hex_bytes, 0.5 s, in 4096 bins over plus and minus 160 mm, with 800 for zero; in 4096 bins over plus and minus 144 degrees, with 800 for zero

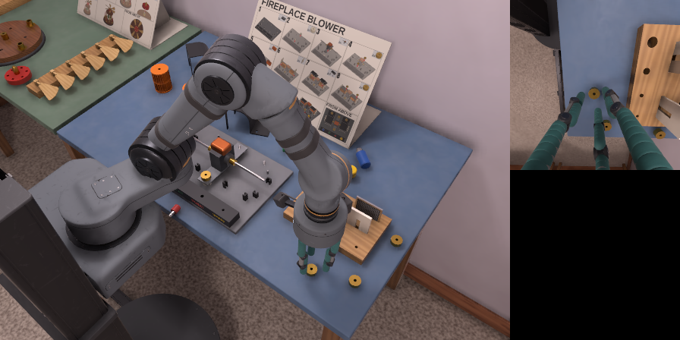R 97 891 493, 0 100 0, -10 0 99, 42. Base. Camera 940, -3 76 65, 100 3 0

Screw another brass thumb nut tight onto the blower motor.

81C8009798068047FBE4E800800800
